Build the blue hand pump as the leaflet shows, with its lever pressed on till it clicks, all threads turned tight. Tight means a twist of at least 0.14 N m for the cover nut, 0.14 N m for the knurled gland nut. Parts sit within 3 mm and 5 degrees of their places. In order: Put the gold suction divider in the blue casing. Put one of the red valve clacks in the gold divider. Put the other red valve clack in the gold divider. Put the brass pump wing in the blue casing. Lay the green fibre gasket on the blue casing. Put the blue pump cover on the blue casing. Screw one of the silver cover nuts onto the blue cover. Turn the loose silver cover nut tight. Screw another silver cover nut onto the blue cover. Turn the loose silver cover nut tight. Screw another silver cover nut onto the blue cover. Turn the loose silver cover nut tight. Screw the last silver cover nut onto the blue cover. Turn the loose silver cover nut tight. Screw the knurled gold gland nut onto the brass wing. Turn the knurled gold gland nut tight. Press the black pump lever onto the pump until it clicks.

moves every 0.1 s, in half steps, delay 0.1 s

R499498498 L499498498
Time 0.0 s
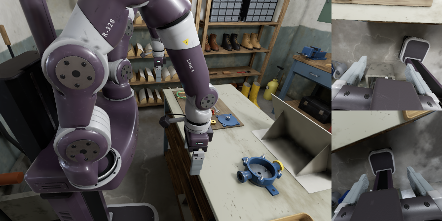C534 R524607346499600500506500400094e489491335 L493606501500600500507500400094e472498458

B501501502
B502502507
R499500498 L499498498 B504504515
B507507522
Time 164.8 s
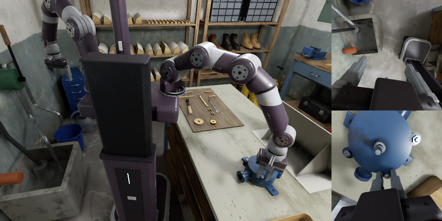C534 R608659369500600500593500463021e571551398 L346613502500600500600500493094e387508475

R498498501500426500500
R501498502500470500500
hold
hold
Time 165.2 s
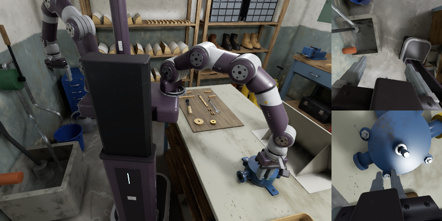C534 R608659369500600500600500507021e571551398 L346613502500600500600500493094e387508475

R498498501500550500479
R498498501499598498500
R498498501499620498500
R499498503500620500500
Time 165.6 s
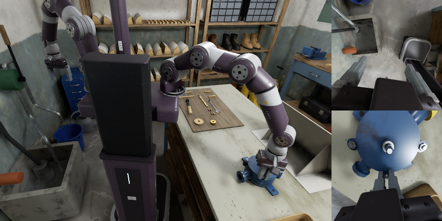C534 R608659369500600500593500463012e571551398 L346613502500600500600500493094e387508475

R499498503500620500500
R499498503502620499500
R499498503502620499500
R499498503502620499500
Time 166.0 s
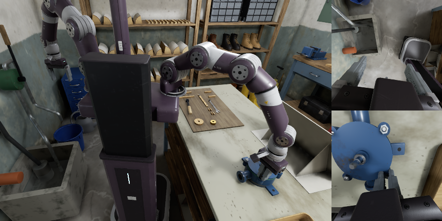C534 R608659369500600500531500405012e571551398 L346613502500600500600500493094e387508475

R498498504500620500500
R498498504499622498500
R498498504499622498500
R498500504502620499500
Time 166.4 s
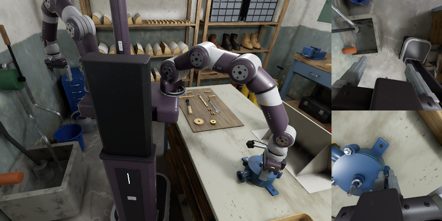C534 R608659368500600499447500415012e571551398 L346613502500600500600500493094e387508475

R498500504502620499500
R498500504501622497500
R498500504501620497500
R500500504501620497500
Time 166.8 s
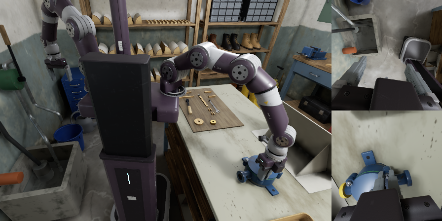C534 R608659368500600500401500486012e571551398 L346613502500600500600500493094e387508475

R500500504502620499500
R500500504501620497500
R500500504501620497500
R500500504499620498500
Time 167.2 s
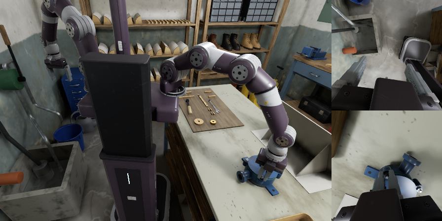C534 R608659368500600500425500566012e571552398 L346613502500600500600500493094e387508475

R500500504499622498500
R500500504499622498500
R500500504499620498500
R499500503499612498500
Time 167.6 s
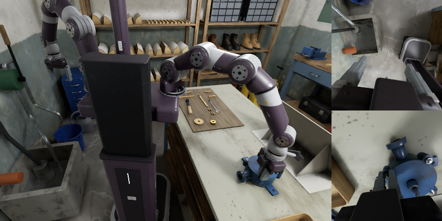C534 R608659369499600500503500600012e571552398 L346613502500600500600500493094e387508475

R499500503499572498500
R499498503499530498500
hold
R499498503500500500500
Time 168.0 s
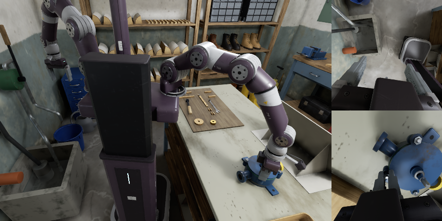C534 R608660369500600500545500589012e571551398 L346613502500600500600500493094e387508475

hold
hold
R499498503500490500510
R499498503500478500509
R499498503500464500500
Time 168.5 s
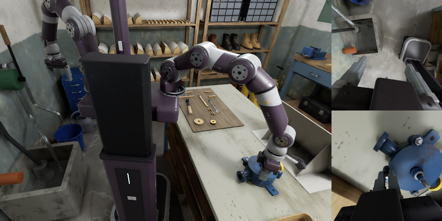C534 R608660369500600500542500591012e571551398 L346613502500600500600500493094e387508475

R501498502500448500500
R501498502500418500500
R501500502498392501500
R498500501498378501500
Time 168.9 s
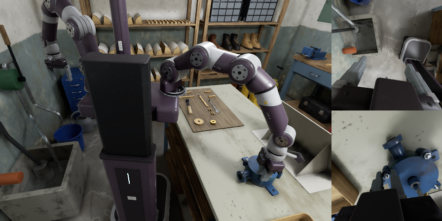C534 R608659369500600500494500600021e571551398 L346613502500600500600500493094e387508475

R498498501501376502500
R498498501501376502500
R501498502500376500500
R499498503500374500500
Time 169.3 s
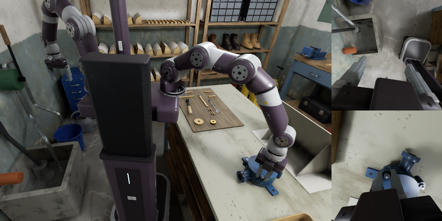C534 R608660369500600500419500558021e571552398 L346613502500600500600500493094e387508475

R498498501500374500500
R498498501498374501500
R499498503498376501500
R499498503499376503500
